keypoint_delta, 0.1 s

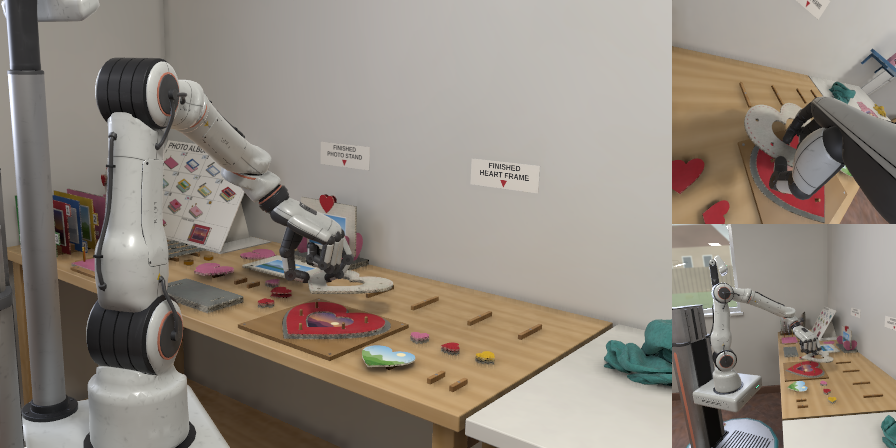R -32 463 1540, 4 100 4, 100 -4 0, 16, tips 24 40 155, 25 90 157, 9 64 91, -14 59 81, -31 59 74. Base. Camera 1310, 0 21 98, 100 -1 0

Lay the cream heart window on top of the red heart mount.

R483504454510499503480501503t501510496i501490496m500500499r500501499l501500499
